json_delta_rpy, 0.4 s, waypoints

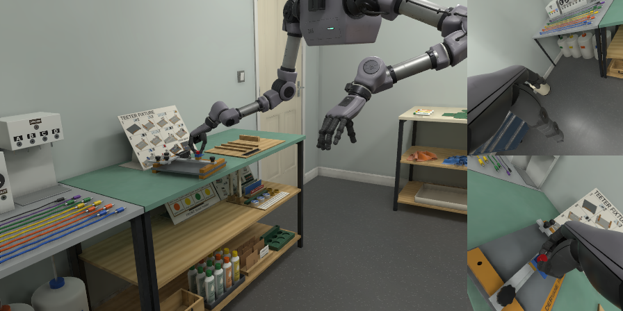R 468 -425 101, 5 -6 -100, 86 -51 7, 10, tips 14 33 124, 22 59 125, 5 58 125, -12 43 56, -28 40 51. L 320 389 278, 0 0 -100, -100 0 0, 96, tips 15 12 123, 26 -105 124, 5 -106 125, -16 -106 122, -40 -102 103. Base. Camera 1056 1246 541, -41 -88 -26, -90 43 -4

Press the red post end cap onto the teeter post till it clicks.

{"right": {"position": {"x": -1.1, "y": 0.0, "z": 3.3}, "grip": 0.00, "thumb": {"thumb_x": 3.0, "thumb_y": 18.6, "thumb_z": -6.1}, "index": {"index_x": -1.0, "index_y": -12.2, "index_z": -4.1}, "middle": {"middle_x": 0.0, "middle_y": -5.8, "middle_z": -2.4}, "ring": {"ring_x": 0.2, "ring_y": 0.1, "ring_z": 0.0}, "little": {"little_x": 0.2, "little_y": 0.1, "little_z": -0.1}}, "left": {"position": {"x": 0.1, "y": 0.2, "z": 0.5}}, "base": {"forward": -0.1, "left": 0.0, "turn_left": 0.0}}
